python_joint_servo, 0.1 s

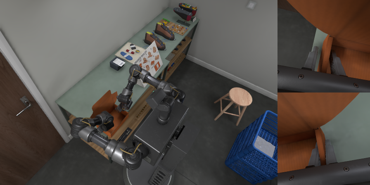R joints 89 10 -124 114 -65 -45 12, 506 -120 34, 54 0 -84, 1 -100 0, 10. L joints 89 10 -124 113 -66 -43 15, 502 120 32, 52 1 -86, 2 -100 0, 28. Torso joints 745. Base. Camera -88 520 1443, 31 -52 -80, -81 -58 6
right.servo_j([1.560, 0.181, -2.168, 1.981, -1.135, -0.788, 0.211])
right.gripper.move(0.010)
left.servo_j([1.556, 0.173, -2.158, 1.975, -1.160, -0.757, 0.262])
left.gripper.move(0.028)
torso.move(0.745)
base.move(0.000, 0.000, 0.000)

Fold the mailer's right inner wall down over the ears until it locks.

right.servo_j([1.517, 0.158, -2.184, 1.916, -1.122, -0.810, 0.175])
right.gripper.move(0.025)
left.servo_j([1.572, 0.172, -2.156, 1.989, -1.178, -0.767, 0.285])
torso.move(0.742)
